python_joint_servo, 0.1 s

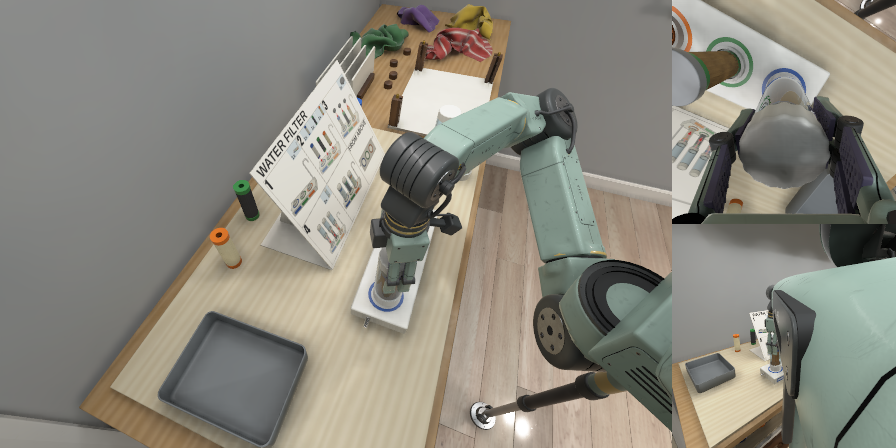R joints 36 108 -57 127 -55 103 -141, 482 168 166, 1 0 -100, -88 47 0, 57. Torso joints 614. Base. Camera 299 396 685, 50 -31 -81, -55 -84 -2
arm.servo_j([0.636, 1.877, -0.990, 2.225, -0.966, 1.806, -2.469])
arm.gripper.move(0.057)
torso.move(0.614)
base.move(0.000, 0.000, 0.000)

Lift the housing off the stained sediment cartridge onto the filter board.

arm.servo_j([0.634, 1.885, -0.978, 2.212, -0.955, 1.816, -2.469])
arm.gripper.move(0.048)
